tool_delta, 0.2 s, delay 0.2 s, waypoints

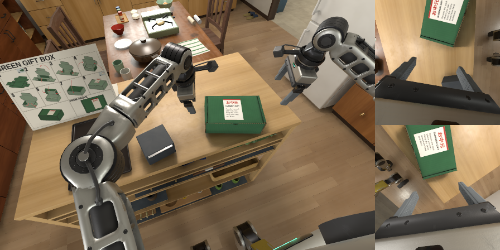R 306 441 456, -13 98 15, 7 -14 99, 100. L -8 446 439, 15 94 30, 0 31 -95, 101. Base. Camera 662, -4 81 58, 100 5 0

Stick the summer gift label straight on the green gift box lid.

done
